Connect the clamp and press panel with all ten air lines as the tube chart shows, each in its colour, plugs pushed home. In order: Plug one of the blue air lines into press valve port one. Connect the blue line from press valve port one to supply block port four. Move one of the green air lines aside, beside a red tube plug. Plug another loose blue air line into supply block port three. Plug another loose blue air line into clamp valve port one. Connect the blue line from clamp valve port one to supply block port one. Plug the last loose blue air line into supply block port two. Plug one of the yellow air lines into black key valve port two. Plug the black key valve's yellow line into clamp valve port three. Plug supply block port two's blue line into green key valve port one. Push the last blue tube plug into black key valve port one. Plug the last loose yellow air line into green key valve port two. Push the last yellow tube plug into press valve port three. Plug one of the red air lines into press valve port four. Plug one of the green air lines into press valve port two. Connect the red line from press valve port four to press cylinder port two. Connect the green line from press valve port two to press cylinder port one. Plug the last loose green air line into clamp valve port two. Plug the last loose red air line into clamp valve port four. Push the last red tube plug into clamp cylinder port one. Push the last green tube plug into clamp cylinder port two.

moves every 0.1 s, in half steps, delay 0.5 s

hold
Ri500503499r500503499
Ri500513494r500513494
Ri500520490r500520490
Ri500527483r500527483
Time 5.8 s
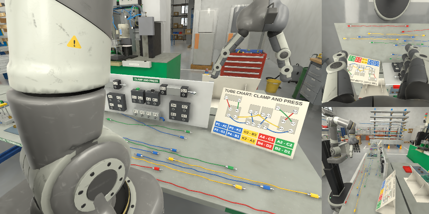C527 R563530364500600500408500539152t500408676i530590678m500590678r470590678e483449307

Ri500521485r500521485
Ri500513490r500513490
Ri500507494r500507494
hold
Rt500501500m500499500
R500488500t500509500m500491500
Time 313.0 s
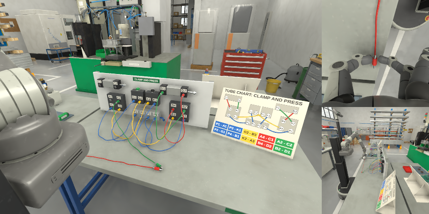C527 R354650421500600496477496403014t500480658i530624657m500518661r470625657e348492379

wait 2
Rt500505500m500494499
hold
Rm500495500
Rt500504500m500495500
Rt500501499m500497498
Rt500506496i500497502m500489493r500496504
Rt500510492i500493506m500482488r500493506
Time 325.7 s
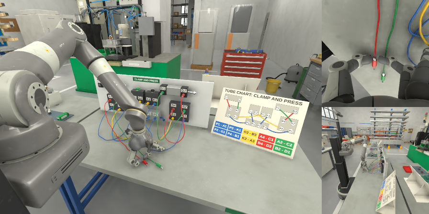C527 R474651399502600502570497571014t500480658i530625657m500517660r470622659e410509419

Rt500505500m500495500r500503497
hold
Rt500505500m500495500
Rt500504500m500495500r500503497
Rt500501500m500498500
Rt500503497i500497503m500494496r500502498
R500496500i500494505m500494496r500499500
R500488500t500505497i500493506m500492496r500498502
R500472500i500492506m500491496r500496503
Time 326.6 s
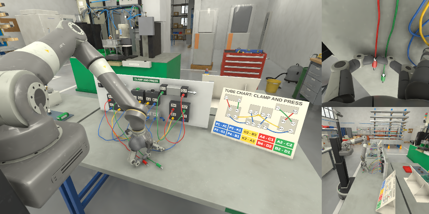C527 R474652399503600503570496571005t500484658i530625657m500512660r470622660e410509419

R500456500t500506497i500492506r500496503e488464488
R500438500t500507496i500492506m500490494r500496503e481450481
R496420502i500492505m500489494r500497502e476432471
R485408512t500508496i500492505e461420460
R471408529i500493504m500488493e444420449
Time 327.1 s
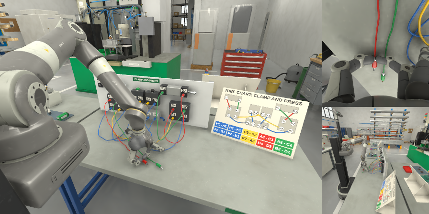C527 R474650399503600503570496571003t500485658i530620661m500511660r470617664e410508419

R454418544t500509495i500494504m500487492e433430445
R441430558i500496502m500486492r500504497
R433444567497498501500t500510494m500485491
R431454570497494501500i500500499r500505496
R427460573500482500500i500501499m500484490
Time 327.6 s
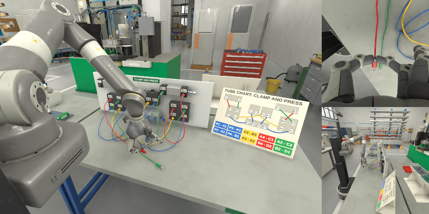C527 R472632401503600503570496571002t500485658i530607670m500511660r470608670e403491412

R426462574500466500500t500511493m500483489e445488459
R425466573499452502500
R426468574499444502500t500512493i500499501m500482489
R428470571499438502500m500481488r500505496
R429474569499434502500t500513492i500498501m500480487r500505497
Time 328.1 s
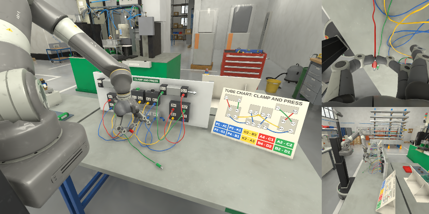C527 R456613416502600502569497573002t500485658i530601673m500511660r470606671e385477397

R432476569499432502500i500497501
R433476567499432502500i500497501m500479486r500504497
R435478564500434500500
R437478565500434500500t500514491i500498501m500478485r500500499
R434478565499434502500
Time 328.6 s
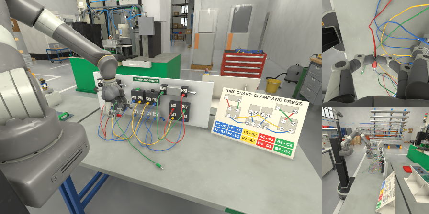C527 R436604436501600502529498596002t500485658i530602673m500511660r470606672e373474388

R434478570499434502500i500497502r500503498
R433478571500434500500
R429476574500436500500
R427476577500440500500
R429478578500446500500
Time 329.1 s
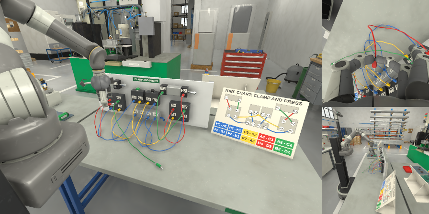C527 R418597455500600501465499594002t500485659i530598674m500511660r470605672e370474386

R433482579502458501500
R440486578502472501500
R455494573502486501500
R474504566
R490512555
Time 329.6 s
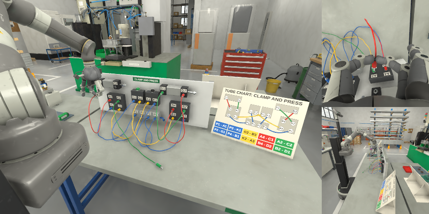C527 R398591475500600499417501555002t500485659i530595676m500511660r470604673e370479391

R502514539
R507512523
R505506510
hold
hold
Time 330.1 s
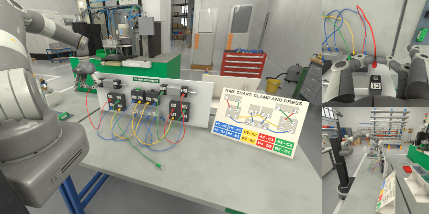C527 R384588496501600499406501534002t500485659i530595676m500511660r470604673e374492402

hold
hold
hold
hold
R501498503
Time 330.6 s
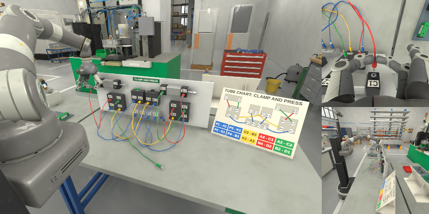C527 R385591502500600500406500534002t500485659i530595676m500511660r470604673e377498406

R505496510500498500500
R510494518502496501500
R508496514
R502500508
R501502506
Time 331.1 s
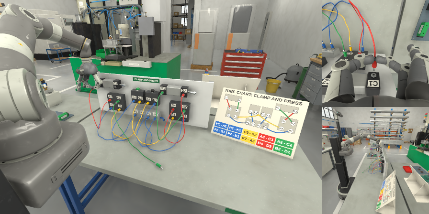C527 R385591502500600500406500534002t500485659i530595676m500511660r470604673e377497406

R503502507
R503502507
R503500507501500498500
R500496507509496496500
R499492509517494496500
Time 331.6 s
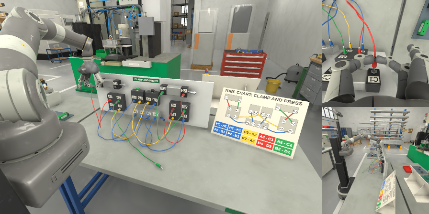C527 R386590505500600501405500532002t500485659i530595676m500511660r470604673e380499408

R500490507512496496500
hold
R500498504503498499500
hold
hold
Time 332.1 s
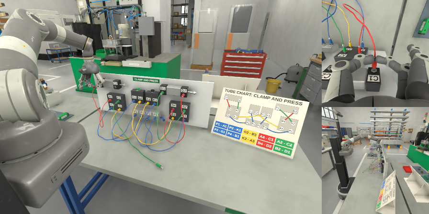C527 R387590506501600503405500531002t500485659i530595676m500510660r470604673e379500408

hold
hold
hold
hold
R500496504
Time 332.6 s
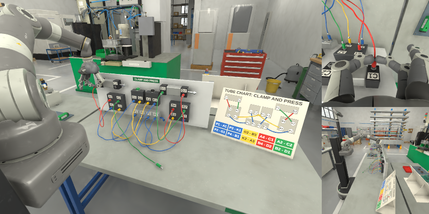C527 R387590507503600509404500530002t500485659i530595676m500510660r470604673e376497406

R502496508503498499500
R504496512508496498500
R505496515509496496500
R506494518
R508494521
R510492525
R511490523
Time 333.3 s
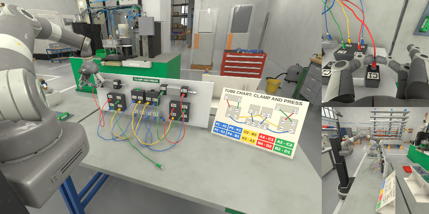C527 R387590507503600509404500529002t500485659i530595676m500510660r470605673e376497406

R510492525
R510494525
R511494523
R512496522
R509496515
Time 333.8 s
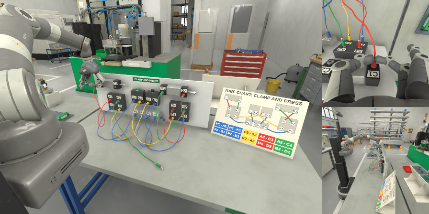C527 R388590509504599512404501528002t500485659i530595676m500510660r470605672e376498405

R505496508
R501496503
R498496499
R498496499502498501500
hold
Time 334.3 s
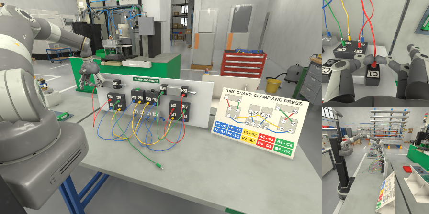C527 R388590509504599512404501528002t500485659i530595676m500510660r470605672e376498406

R498496499
hold
hold
hold
hold
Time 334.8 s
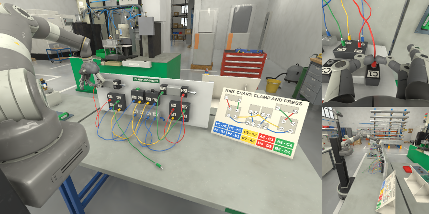C527 R388590509504599513404500528002t500485659i530595676m500510660r470605672e375496404

R498498499
Rm500479486
Rt500507496m500489494r500501499
Rt500499500m500499500r500501500
Rt500498500m500502500
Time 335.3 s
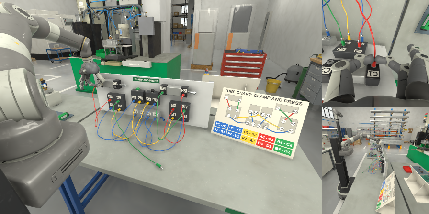C527 R388589509504599513404500528002t500485659i530595676m500510660r470605672e374496404

Rt500497500m500503500r500502499
Rt500496500m500505500r500501500
R502500501t500495500i500510495m500506500r500507496
Rt500498499i500517491r500509493
Ri500518489r500515489
Ri500515490r500511491
